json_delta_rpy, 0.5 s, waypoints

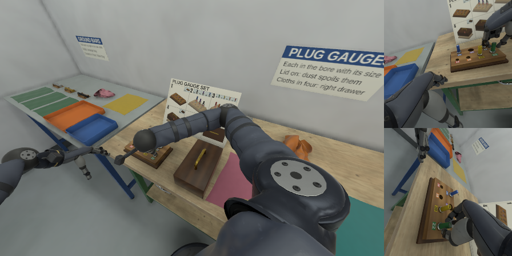R 520 -173 965, -1 -25 -97, 99 -10 2, 6, tips 15 33 124, 16 62 125, 7 45 63, -10 42 56, -22 42 51. L 637 48 944, -24 -23 -94, -62 78 -3, 96, tips 15 12 123, 21 -106 124, 4 -106 125, -13 -107 122, -28 -104 102. Base. Head -41 41. Camera 113 -56 1452, 56 -50 -66, -66 -75 0

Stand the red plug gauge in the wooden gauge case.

{"right": {"grip": 0.14, "thumb": {"thumb_x": 0.0, "thumb_y": -6.9, "thumb_z": 1.0}, "index": {"index_x": -1.1, "index_y": 4.8, "index_z": 1.0}, "middle": {"middle_x": -1.0, "middle_y": -1.4, "middle_z": 8.9}, "ring": {"ring_x": 0.0, "ring_y": -2.2, "ring_z": 6.3}, "little": {"little_x": 1.0, "little_y": -2.1, "little_z": 7.4}}, "left": {"position": {"x": -0.3, "y": -0.8, "z": 0.3}}, "base": {"forward": 0.0, "left": 0.0, "turn_left": -0.1}, "head": {"pan": 0.5, "tilt": -0.2}}
